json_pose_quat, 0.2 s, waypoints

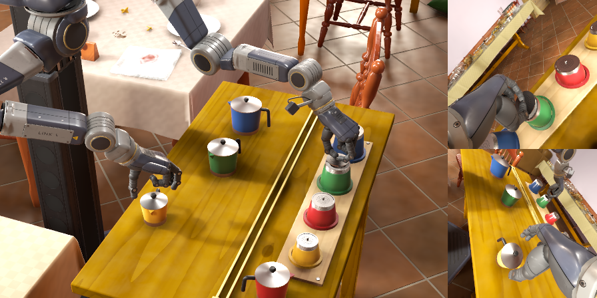R 285 -215 100, 0 1 -100, 70 72 1, 81, tips 15 -1 124, 24 95 125, 6 95 125, -10 40 66, -22 39 60. L 673 67 90, 7 -2 -100, -95 30 -8, 0, tips 17 -37 106, 20 -53 107, 7 -44 64, -10 -43 57, -22 -41 52. Base. Camera 907 -1376 1159, -29 76 -59, 93 36 0
{"right": {"position": [0.285, -0.215, 0.100], "rotation": [0.001, 0.377, 0.926, 0.004], "gripper": 0.081, "thumb": [0.015, -0.001, 0.124], "index": [0.024, 0.095, 0.125], "middle": [0.006, 0.095, 0.125], "ring": [-0.010, 0.040, 0.066], "little": [-0.022, 0.039, 0.060]}, "left": {"position": [0.673, 0.067, 0.090], "rotation": [0.025, -0.590, 0.807, -0.029], "gripper": 0.000, "thumb": [0.017, -0.037, 0.106], "index": [0.020, -0.053, 0.107], "middle": [0.007, -0.044, 0.064], "ring": [-0.010, -0.043, 0.057], "little": [-0.022, -0.041, 0.052]}, "base": [0.000, 0.000, 0.000]}

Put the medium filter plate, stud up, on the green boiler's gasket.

{"right": {"position": [0.284, -0.216, 0.097], "rotation": [-0.001, 0.377, 0.926, 0.003], "gripper": 0.082, "thumb": [0.016, -0.002, 0.124], "index": [0.024, 0.096, 0.125], "ring": [-0.011, 0.040, 0.066], "little": [-0.021, 0.039, 0.060]}, "left": {"position": [0.673, 0.069, 0.084], "rotation": [0.025, -0.590, 0.806, -0.031], "thumb": [0.018, -0.039, 0.105], "index": [0.020, -0.051, 0.106], "middle": [0.007, -0.044, 0.065], "ring": [-0.010, -0.042, 0.057], "little": [-0.021, -0.041, 0.052]}}
